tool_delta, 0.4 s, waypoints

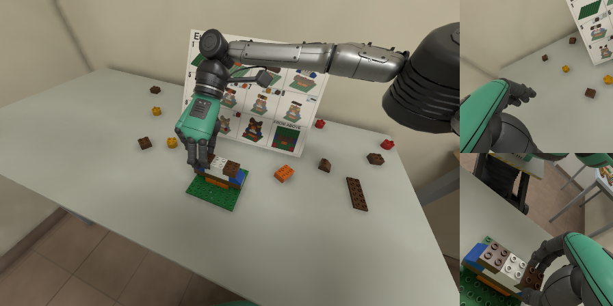R -42 297 261, -1 100 -2, -35 -2 -93, 25, tips 16 26 124, 24 66 125, 7 66 125, -10 42 56, -22 42 51. L -352 50 225, 1 100 0, -2 0 -100, 96, tips 15 12 123, 21 -106 124, 4 -106 125, -13 -107 122, -28 -104 102. Base. Head -9 29. Camera 384, 4 73 68, 100 -5 0

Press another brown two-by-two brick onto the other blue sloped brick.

R500499507500500500485t502519495i498491498m499490497r500499501l501500500 L500500500500500499500 B500500500 E500500
